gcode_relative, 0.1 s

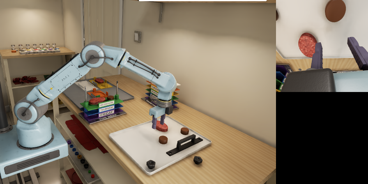R 537 -379 73, -1 1 -100, -98 -18 0, 50. Base. Camera -85 -985 546, 57 74 -36, 80 -60 6

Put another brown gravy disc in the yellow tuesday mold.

G91 G1 X-1.0 Y-14.7 Z-5.9 A0.0 B0.1 C-3.1 S49.9
